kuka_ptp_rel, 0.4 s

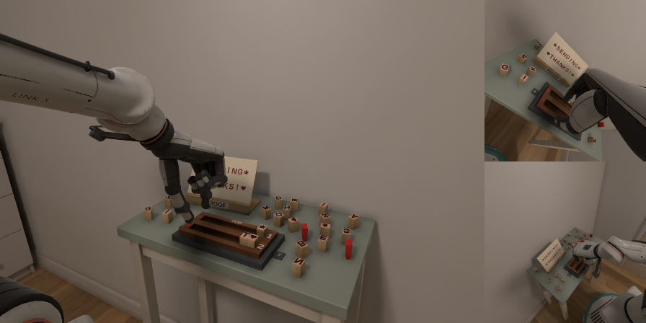R joints -27 -30 139 -29 40 4, 428 150 915, 8 -13 -99, 93 36 3, 22, tips 21 36 177, 22 97 178, 9 61 102, -14 58 93, -30 55 85. Torso joints 352. Base. Camera 115 -397 1238, 60 73 -33, 77 -64 -3

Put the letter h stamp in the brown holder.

PTP_REL {A1 -20.00, A2 9.95, A3 -6.85, A4 -23.50, A5 10.34, A6 24.19}
GRIP(22.0)
SET_middle({middle_x 0.2, middle_y 0.7, middle_z 2.7})
